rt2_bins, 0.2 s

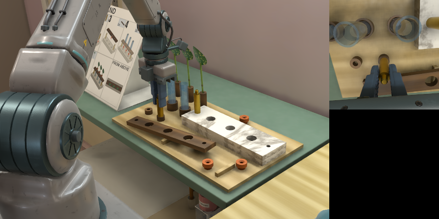R 555 353 72, 0 0 -100, -2 -100 0, 16. Camera -136 -553 624, 55 70 -45, 77 -64 -7

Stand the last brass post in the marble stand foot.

0 128 127 143 128 128 128 254
